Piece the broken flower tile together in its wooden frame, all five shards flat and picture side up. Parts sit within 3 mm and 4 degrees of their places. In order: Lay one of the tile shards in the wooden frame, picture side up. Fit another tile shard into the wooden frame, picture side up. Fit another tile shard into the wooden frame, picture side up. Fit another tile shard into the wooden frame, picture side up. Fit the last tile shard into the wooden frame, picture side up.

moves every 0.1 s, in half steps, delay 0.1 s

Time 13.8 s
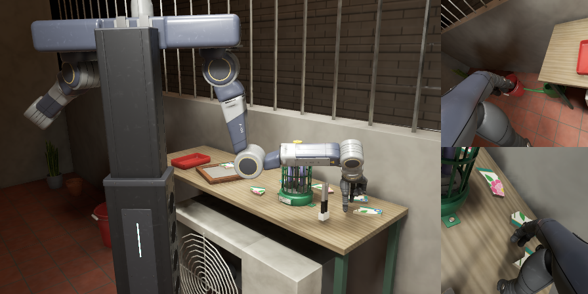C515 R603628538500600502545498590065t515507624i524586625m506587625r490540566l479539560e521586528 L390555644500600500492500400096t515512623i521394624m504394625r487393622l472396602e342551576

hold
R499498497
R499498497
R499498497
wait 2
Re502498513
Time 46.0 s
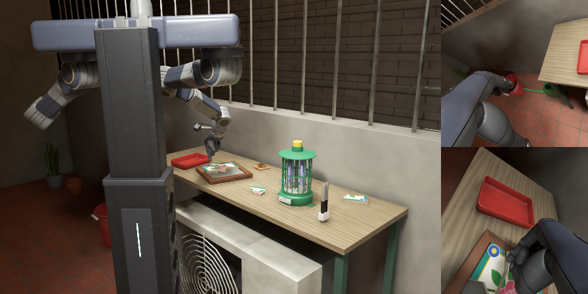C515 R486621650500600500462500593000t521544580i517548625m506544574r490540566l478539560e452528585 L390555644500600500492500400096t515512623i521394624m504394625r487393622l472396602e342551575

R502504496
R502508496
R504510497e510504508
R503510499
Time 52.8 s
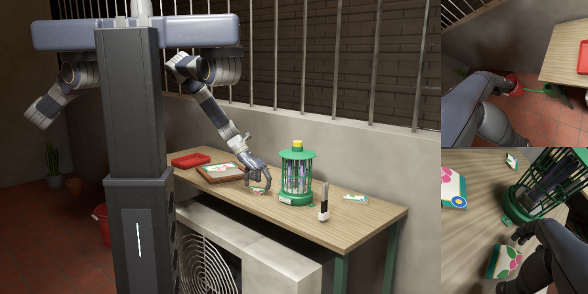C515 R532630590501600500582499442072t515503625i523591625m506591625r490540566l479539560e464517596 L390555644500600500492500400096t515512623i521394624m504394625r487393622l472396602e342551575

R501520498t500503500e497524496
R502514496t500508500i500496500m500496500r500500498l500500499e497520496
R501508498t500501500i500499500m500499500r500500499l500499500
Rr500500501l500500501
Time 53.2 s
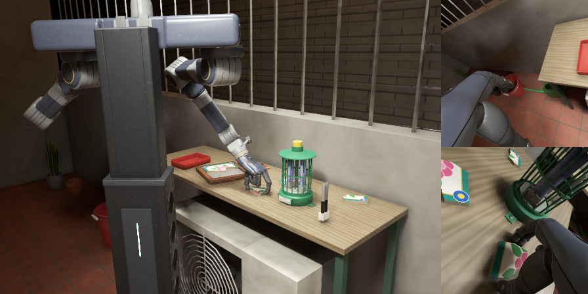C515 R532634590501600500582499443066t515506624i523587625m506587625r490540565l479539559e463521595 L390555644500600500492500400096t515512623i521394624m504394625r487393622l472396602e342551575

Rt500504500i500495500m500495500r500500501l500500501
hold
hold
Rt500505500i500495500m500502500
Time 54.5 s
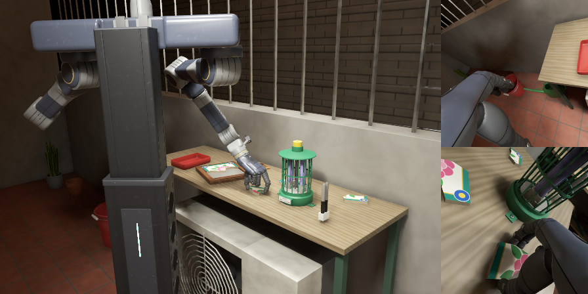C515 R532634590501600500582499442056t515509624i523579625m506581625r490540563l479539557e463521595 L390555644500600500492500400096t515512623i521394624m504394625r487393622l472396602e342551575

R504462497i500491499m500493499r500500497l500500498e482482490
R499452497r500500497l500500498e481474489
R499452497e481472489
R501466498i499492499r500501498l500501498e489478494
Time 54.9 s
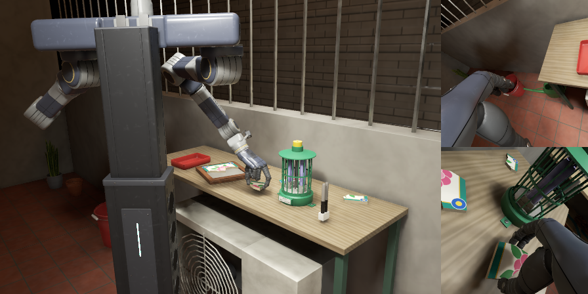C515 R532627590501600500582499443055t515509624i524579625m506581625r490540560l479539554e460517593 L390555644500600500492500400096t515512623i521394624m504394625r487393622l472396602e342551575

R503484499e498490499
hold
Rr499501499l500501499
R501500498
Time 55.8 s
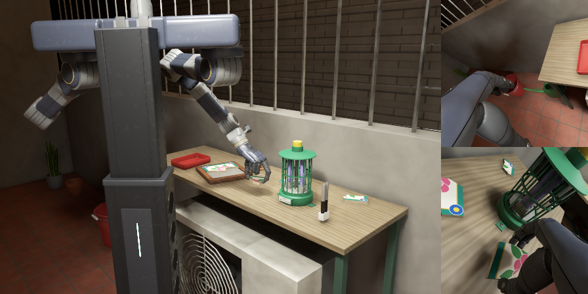C515 R532623590501600500582499443055t515509624i524579625m506581625r490542556l478542551e459514593 L390555644500600500492500400096t515512623i521394624m504394625r487393622l472396602e342551575

hold
R501498498
R501498498500498500500
R499496502500488500500
R494492506500476500500
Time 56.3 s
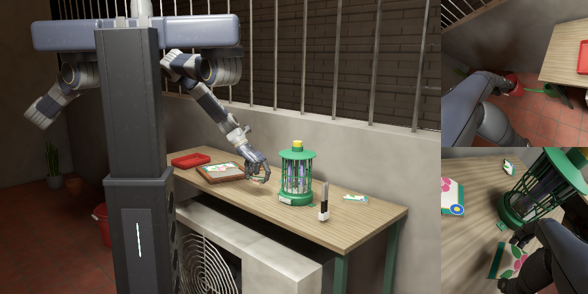C515 R532623590501600499583499444055t515509624i524579625m506581625r490543556l478542551e459514592 L390555644500600500492500400096t515512623i521394624m504394625r487393622l472396602e342551575

R491492513499460502500
R489496517499448502500
R486498517502444501500
R488498518502446501500
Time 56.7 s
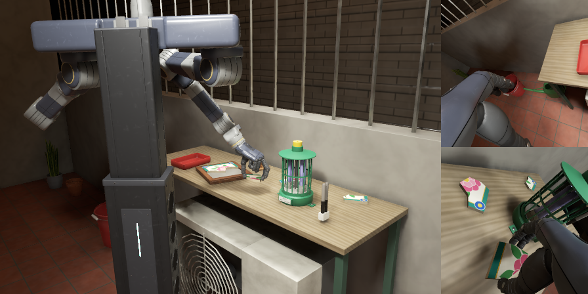C515 R529622594501600500598499479055t515509624i524579625m506581625r490543556l478542551e453512589 L390555644500600500492500400096t515512623i521394624m504394625r487393622l472396602e342551575

R491500511500460500500
R497500505500478500500
R498500504500486500500
R498500504502486501500
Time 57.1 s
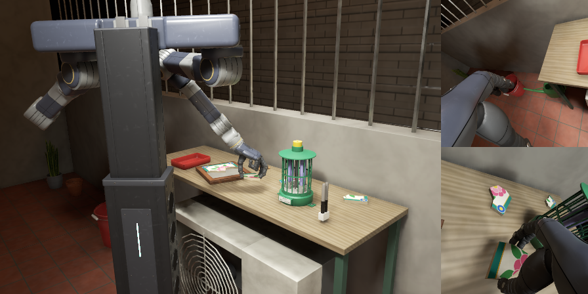C515 R527622596501600500600499501055t515509624i524579625m506581625r490543556l478542551e452512587 L390555644500600500492500400096t515512623i521394624m504394625r487393622l472396602e342551576

R498500504502486501500
R499498502500486500500
R501498503501486498500
R500498504501486498500
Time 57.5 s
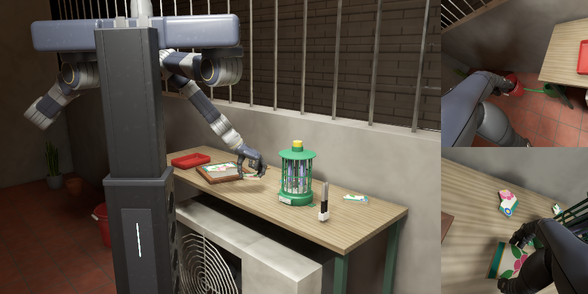C515 R527622597501600500599499511055t515509624i524579625m506581625r490543556l478542551e452512587 L390555644500600500492500400096t515512623i521394624m504394625r487393622l472396602e342551576

R493500508500474500500e491508495
R489500512499456502500e474526477
R487500516501446503500e465544465
R486500517499440502500e468554462
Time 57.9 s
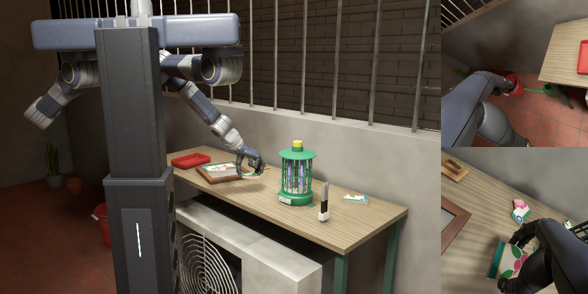C515 R525622600501600501594499535055t515509624i524579625m506581625r490543556l478542551e448515584 L390555644500600500492500400096t515512623i521394624m504394625r487393622l472396602e342551575

R487500520500440500500
R488500518500442500500
R487498520502442501500
R487498520502442501500e504560480
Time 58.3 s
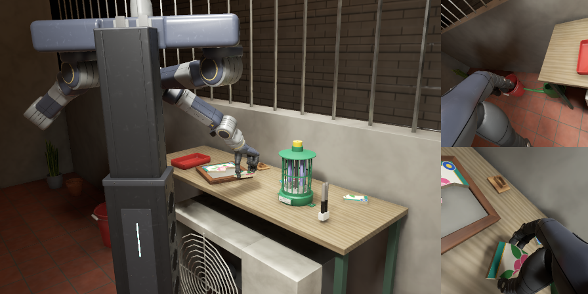C515 R521622604500600500568500573055t515509624i524579625m506581625r490543556l478542551e442528576 L390555644500600500492500400096t515512623i521394624m504394625r487393622l472396602e342551575

R488500518500442500500e512558486
R488500521500442500500
R487500520501442503500
R488500518501442503500
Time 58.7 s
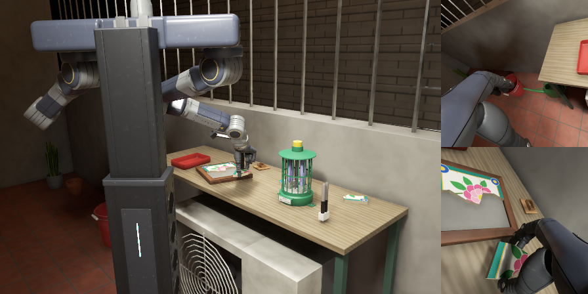C515 R518622609500600500529500596055t515509624i524579625m506581625r490543556l478542551e444541571 L390555644500600500492500400096t515512623i521394624m504394625r487393622l472396602e342551575

R487500520501442503500e533554498
R487500520499442502500e537548502
R487498520500442500500e540548502
R488500518502442501500e543544505
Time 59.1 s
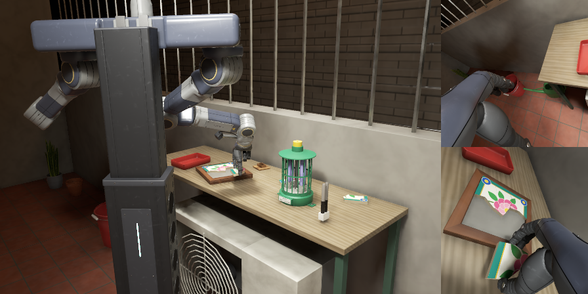C515 R515622614500600499484500599055t515509624i524579625m506581625r490543556l478542551e451554570 L390555644500600500492500400096t515512623i521394624m504394625r487393622l472396602e342551575

R488500518501442503500e545538509
R488498518499442502500e547534510
R487498520500442500500e546528512
R485500519502442501500e542512523
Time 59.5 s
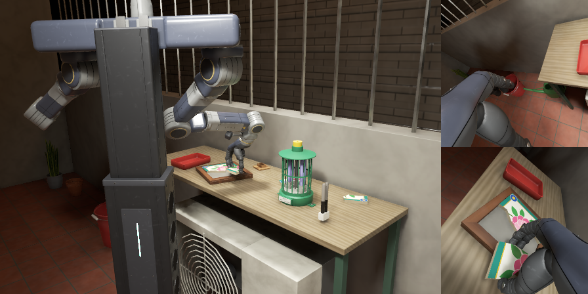C515 R512622619500600499443501582055t515509624i524579625m506581625r490543556l478542551e460563571 L390555644500600500492500400096t515512623i521394624m504394625r487393622l472396602e342551575

R485500519501442503500e540504527
R487498520499442502500e541506525
R488500518500442500500e540506522
R488500518500442500500e539502521
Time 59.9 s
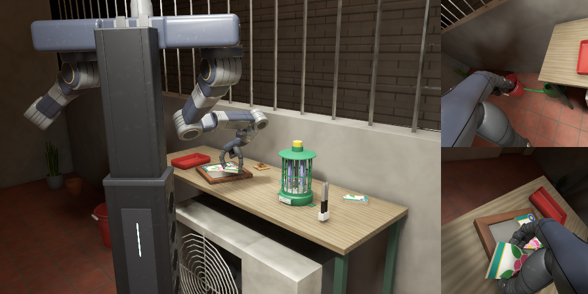C515 R508622624500600499410500543055t515509624i524579625m506581625r490543556l478542551e471565576 L390555644500600500492500400096t515512623i521394624m504394625r487393622l472396602e342551575

R487498520500444500500e538496523
R487498520502444501500e535494524
R487500520501442503500e534492526
R487504520500444500500e531490526
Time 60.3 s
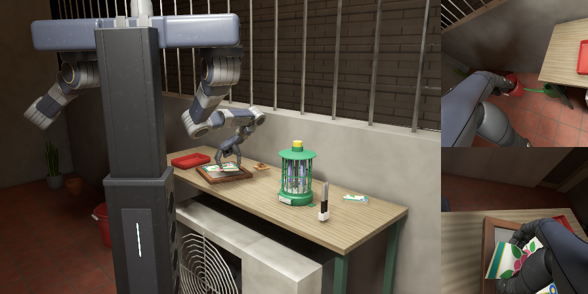C515 R506622628500600499400500505055t515509624i524579625m506581625r490543556l478542551e477565580 L390555644500600500492500400096t515512623i521394624m504394625r487393622l472396602e342551575

R490508515500456500500
R493514508500472500500
R496512503502486501500
hold
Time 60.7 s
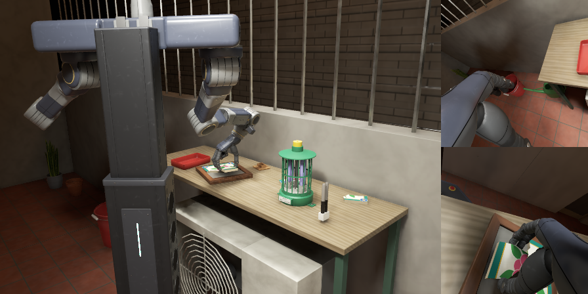C515 R503625631500600499403500476055t515509624i524579625m506581625r490543556l478542551e483563584 L390555644500600500492500400096t515512623i521394624m504394625r487393622l472396602e342551575

R501500498500500500500
R501500498500500500500
R501498498
R502502496
R500508496499500502500
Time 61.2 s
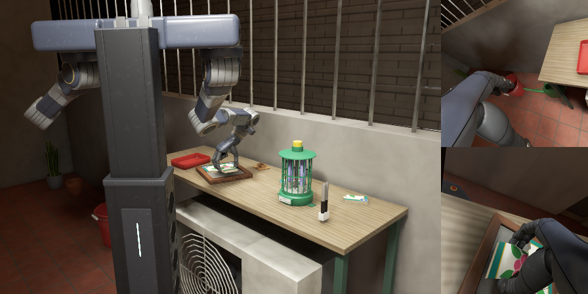C515 R503625631500600499403500475055t515509624i524579625m506581625r490543556l478542551e483563584 L390555644500600500492500400096t515512623i521394624m504394625r487393622l472396602e342551575

R500512496i499492499m501494500
R502512496
R501512498
R501512498
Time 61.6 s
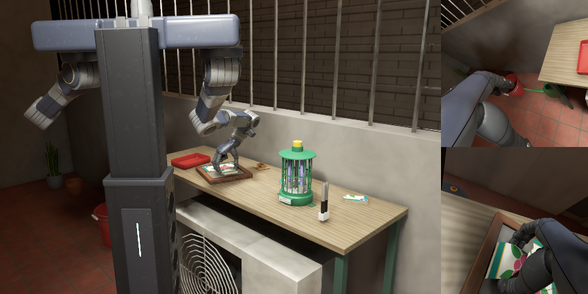C515 R503628631499600498403499475055t515509624i524579625m507581625r490543556l478542551e484564584 L390555644500600500492500400096t515512623i521394624m504394625r487393622l472396602e342551575

R501508498
R501506498t501515499
Rt500507500i499496500m500497500
Rt500499500i500501500m500501500
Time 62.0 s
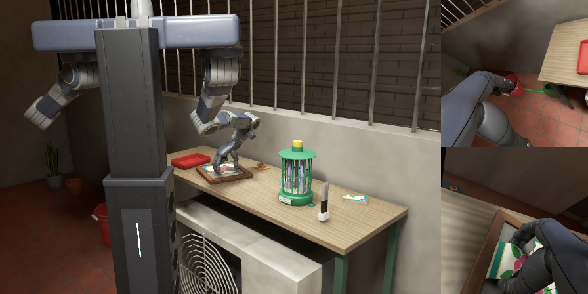C515 R503630631499600498403499475055t515509624i524579625m507581626r490543556l478542551e485564583 L390555644500600500492500400096t515512623i521394624m504394625r487393622l472396602e342551575

Rt500498500i500502500m500502500
Rt500498500i500503500m500503500
Rt500497500i500504500m500505500
Rt500495500i500508500m500508500r500498502l500499502
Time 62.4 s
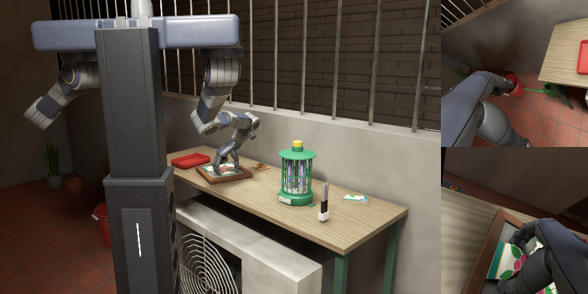C515 R503630631499600498403499475060t515507625i524582626m507582625r490543556l478542551e485564583 L390555644500600500492500400096t515512623i521394624m504394625r487393622l472396602e342551575

Rt500497500i500506500m500508500r500499504l500499503
Rt500500499m499507500r500498507l501498506
Rt500502500l500499504
R501500498r500500504
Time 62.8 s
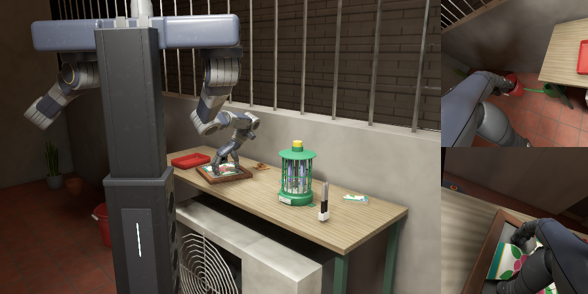C515 R503630631499600498403499475070t515504624i524588626m506590625r490541561l478540555e485564583 L390555644500600500492500400096t515512623i521394624m504394625r487393622l472396602e342551575

Rr500500502l500500502
Rr500500502
Rm500499500
R501494498r500500502l501500501
R501484498r500499501
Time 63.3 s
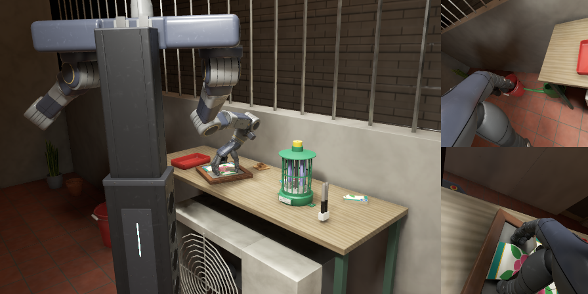C515 R503630631499600498403499475069t515505625i524588626m506591625r490541565l478540558e485564583 L390555644500600500492500400096t515512623i521394624m504394625r487393622l472396602e342551575

R505462496500502500500m500498500r500499501l500500501
R515434494500506500500m500499500r500499501l500499501
R540426490500518500500t500504500i500496500m500495500e497480514
R572432481500532500500m500495500e504460534
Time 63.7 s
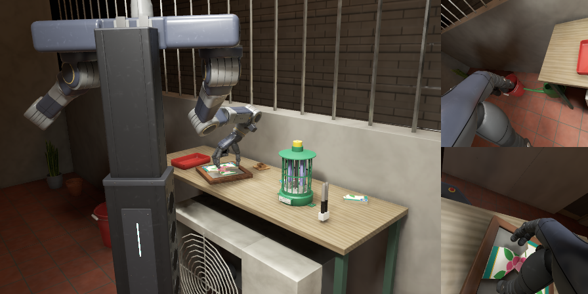C515 R506619631499600499402499479068t515505625i524588626m506589625r490540566l478539559e483563584 L390555644500600500492500400096t515512623i521394624m504394625r487393622l472396602e342551575

R598452472500544500500t500504500m500495500e521456541
R610476467499552502500t500504500m500498500r500500499e544474531
R615492465500554500500t500499500r500501500e560490520
R614498463500554500500t500505500i500497500m500497500r500500499e566494513
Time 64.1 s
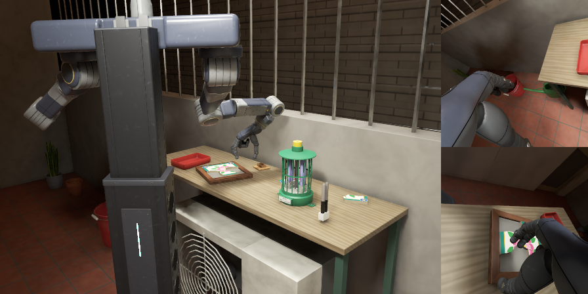C515 R530611624498600499402498519059t515510625i524584626m506584625r490540566l478539559e491556591 L390555644500600500492500400096t515512623i521394624m504394625r487393622l472396602e342551575

R611498461500554500500t500499500i500499500m500499500r500500501e568492510
R611500456501554498500e570492506
R609500453499554497500t500498500i500501500e569492504
R606500449498556499500e569492499
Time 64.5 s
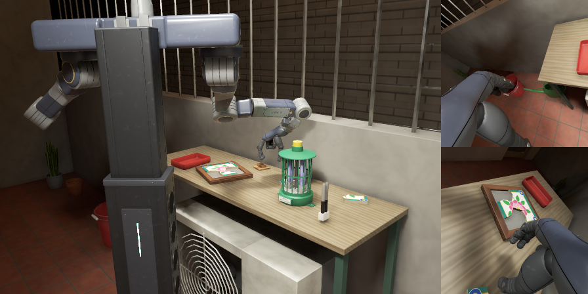C515 R555611614498600500418499558058t515510625i524583626m506583625r490540567l478539559e507554593 L390555644500600500492500400096t515512623i521394624m504394625r487393622l472396602e342551575

R604498443501556498500e569490495
R602498440501556498500e568490492
R598498435501554498500e567490487
R593500430501554498500e564490483
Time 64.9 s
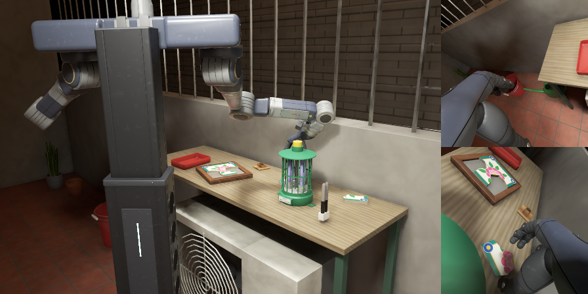C515 R578611601498600501450498587059t515510625i524583626m506583625r490540567l478539559e522552591 L390555644500600500492500400096t515512623i521394624m504394625r487393622l472396602e342551575

R591500427500556500500r500500499e562490479
R590500424498554499500e561490477
R586500422499554497500e557488475
R584500418499554497500e555488471
